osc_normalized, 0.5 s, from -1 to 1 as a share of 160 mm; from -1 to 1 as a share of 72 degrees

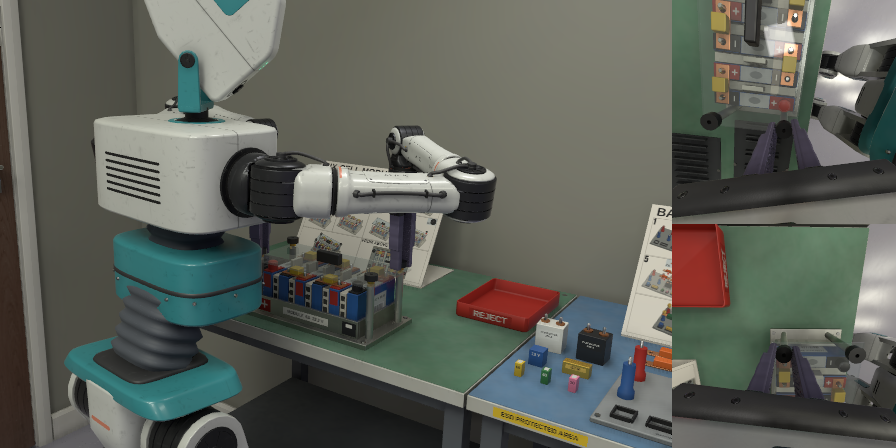R 452 -187 966, 0 0 -100, -100 1 0, 25. L 299 89 965, 0 0 -100, -92 -39 0, 25. Base. Camera -695 -1044 1399, 72 65 -24, 68 -73 3

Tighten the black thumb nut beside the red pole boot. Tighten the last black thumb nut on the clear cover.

[0.000, -0.005, -0.001, 0.001, 0.000, -0.793, 0.76, 0.002, 0.002, -0.002, -0.003, 0.003, -0.798, 0.77, 0.000, 0.000, 0.000]
